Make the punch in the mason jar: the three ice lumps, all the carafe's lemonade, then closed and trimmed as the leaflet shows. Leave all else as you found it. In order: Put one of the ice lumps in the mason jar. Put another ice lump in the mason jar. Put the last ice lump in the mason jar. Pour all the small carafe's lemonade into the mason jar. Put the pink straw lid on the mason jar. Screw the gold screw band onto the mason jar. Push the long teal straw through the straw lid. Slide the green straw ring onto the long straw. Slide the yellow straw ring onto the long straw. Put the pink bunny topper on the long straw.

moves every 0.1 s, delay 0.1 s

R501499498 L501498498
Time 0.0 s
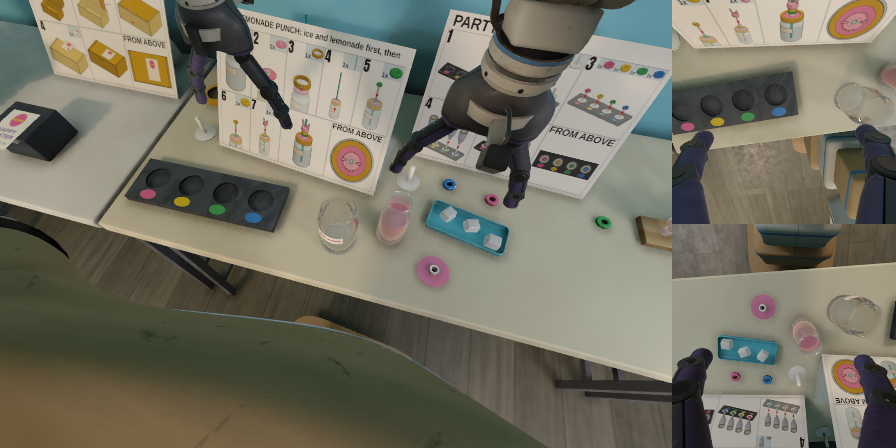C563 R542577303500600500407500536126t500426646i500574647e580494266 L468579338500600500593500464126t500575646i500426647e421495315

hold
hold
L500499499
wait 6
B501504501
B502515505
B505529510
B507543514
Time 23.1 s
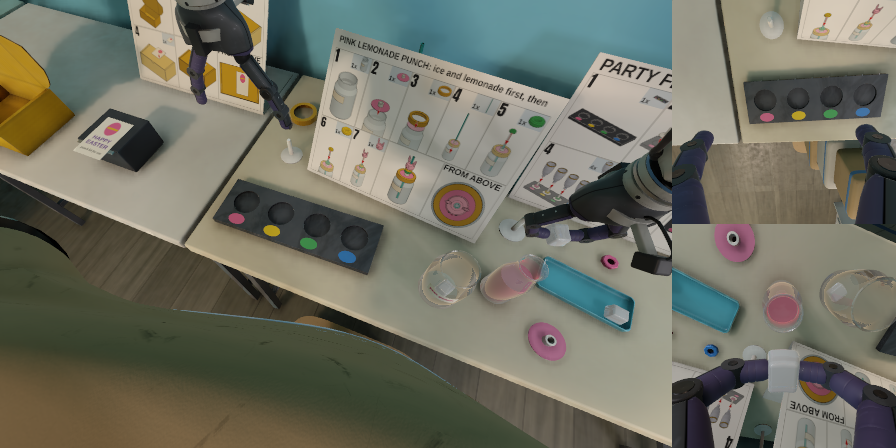C563 R584599294497600509401497510017t500482629i500516630e619510254 L468579339500600500593500464126t500575646i500426647e420495315

R451517487496476498500
R459524487495478497500
R470527489496484498500
R479526492498489499500
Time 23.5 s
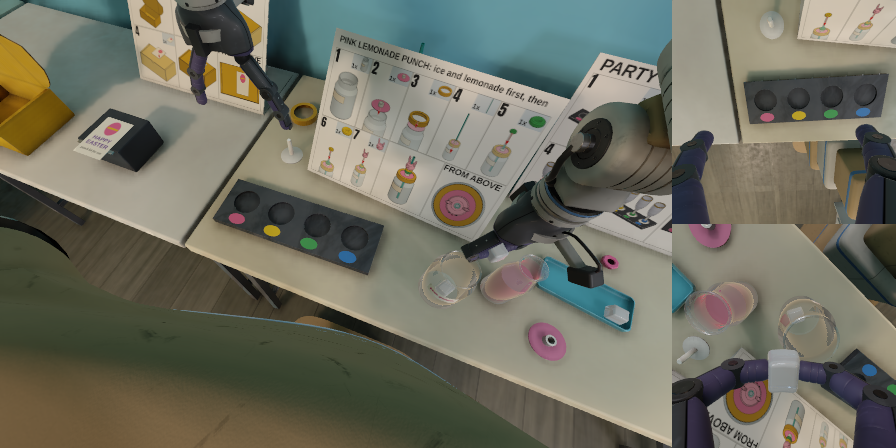C563 R561606289499600503405500470017t500482629i500516630e605512266 L468579339500600500593500464126t500575646i500426647e421495315

R490519495499495500500
R497512497
hold
R501501498
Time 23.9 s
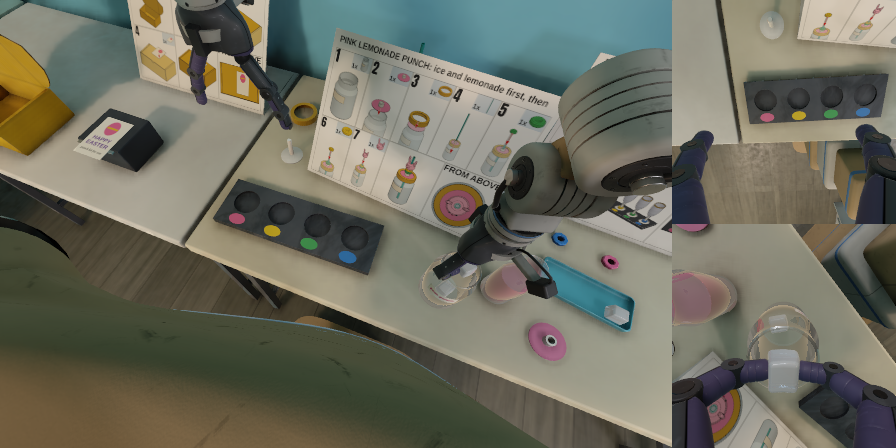C563 R555615287500600500408500460017t500482629i500516630e599518271 L468579338500600500593500464126t500575646i500426647e421495315

hold
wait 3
R501499499
R502499499
Re500496499
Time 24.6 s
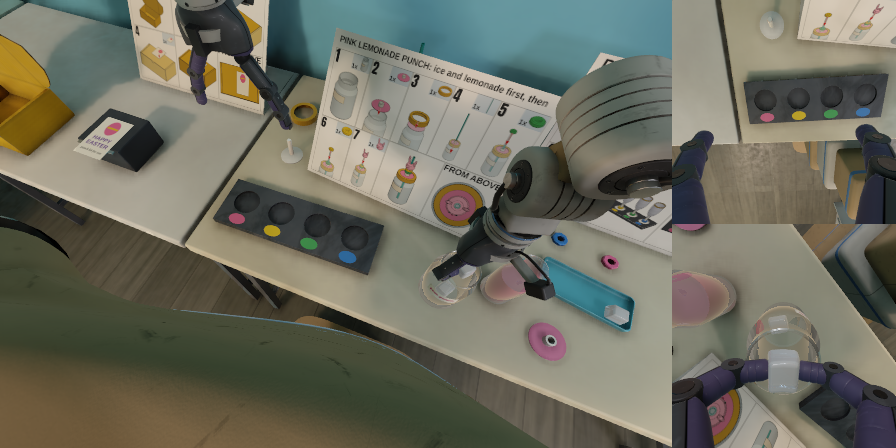C563 R555615287500600500408500460017t500482629i500516630e599519271 L468579339500600500593500464126t500575646i500426647e421495315

hold
R500499498500499500500
Ri500479487
Rt500507497i500488494
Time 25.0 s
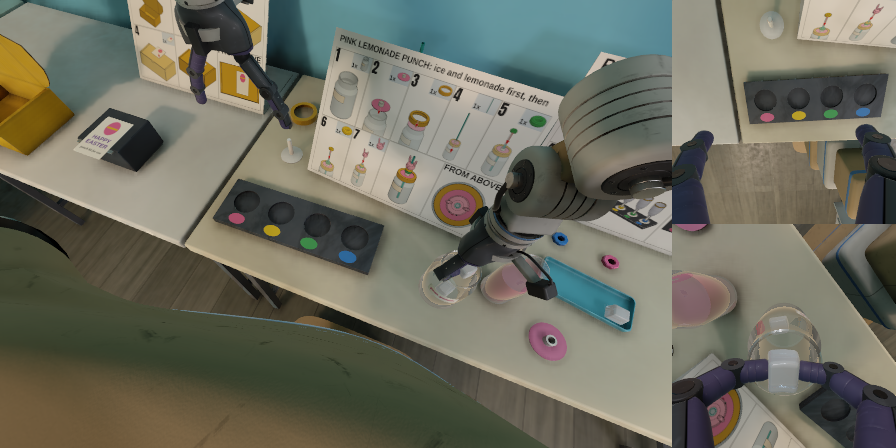C563 R555615287500600500408500460017t500482629i500516630e599517271 L468579339500600500593500464126t500575646i500426647e421495315

R500498499t500501500i500499500
Rt500498500i500502500
Rt500496500i500504500
R501496499t500490499i500510499
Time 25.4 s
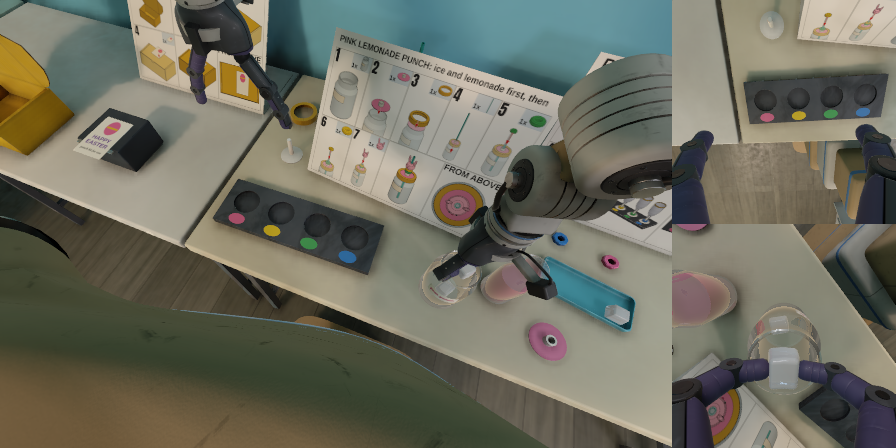C563 R555615287500600500409500460021t500480630i500518631e599517271 L468579339500600500593500464126t500575646i500426647e421495315

R501493499t500491500i500510500
R505487498500502501500t500495500i500507500
R512480497500504501500
R523475495501507502500
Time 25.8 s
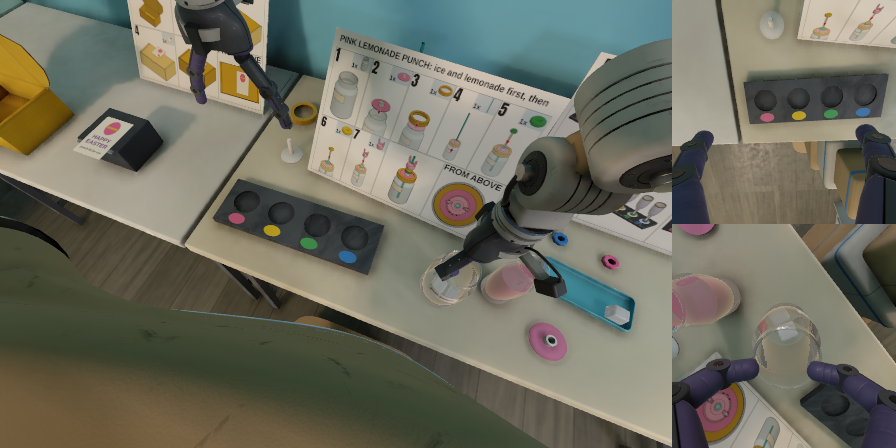C563 R557611287499600500408499461039t500472630i500527630e600516270 L468579338500600500593500464126t500575646i500426647e421495315

R536472494501511504500
R546475492501515505500
R554481490501518505500
R557490488501520503500
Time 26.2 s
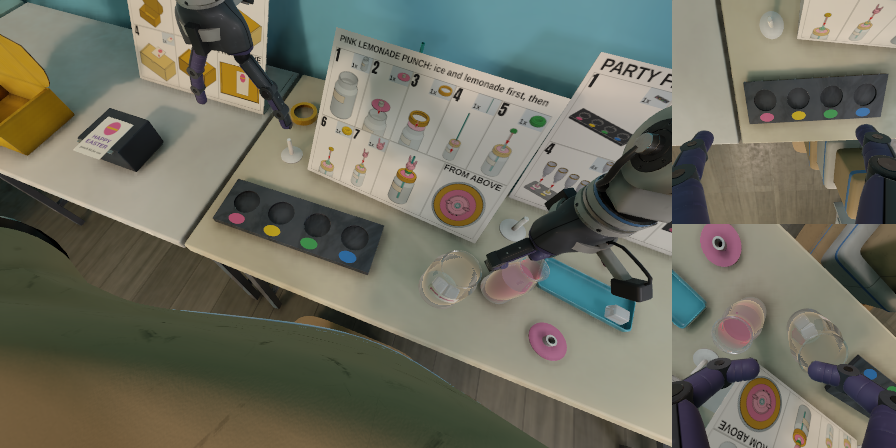C563 R573601285494600502403494478039t500472630i500527630e615510258 L468579338500600500593500464126t500575646i500426647e421495315

R557499487500521502500e535506456
R557508487500521501500
R555515487499521500500
R555522487499520499500
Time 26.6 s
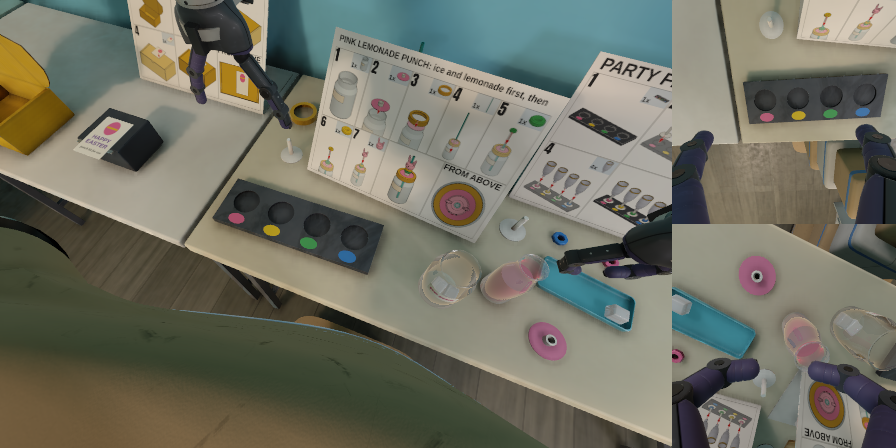C563 R596602280491599505401491508039t500472630i500527630e632513238 L468579339500600500593500464126t500575646i500426647e420495315

R553526489498518498500
R549530491498516497500
R547534493498515496500e505515494
R544537494498513496500e502517501
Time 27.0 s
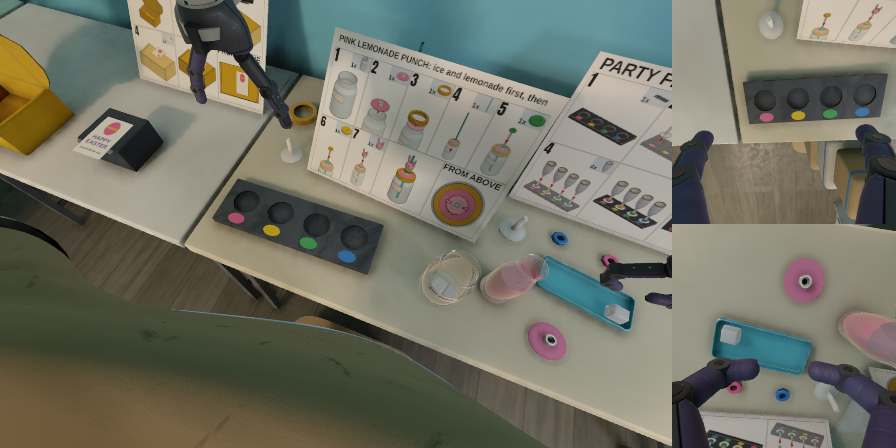C563 R619614276494600504406493534039t500472630i500527630e639522228 L468579339500600500593500464126t500575646i500426647e420495315

R539537496497511496500e503524504
R532536497498510497500
R522530498499507497500
R513521499499504497500
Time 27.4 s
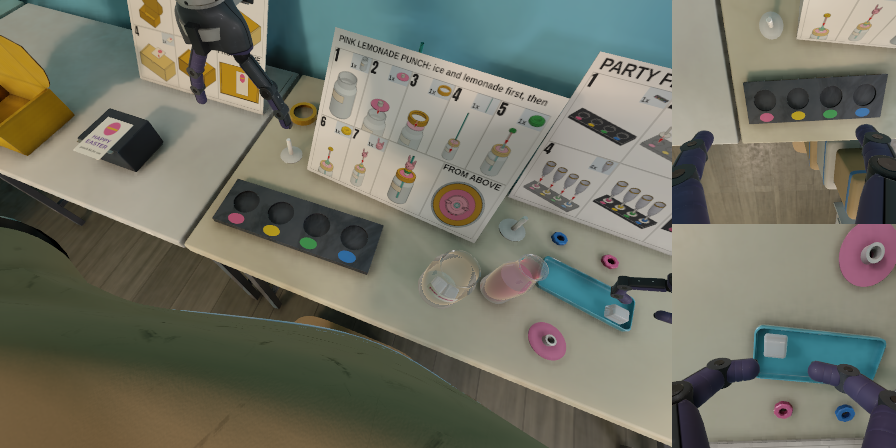C563 R634630274498600500413498549039t500472630i500527630e640531228 L468579339500600500593500464126t500575646i500426647e420495315

R505513500
R500506500
hold
hold
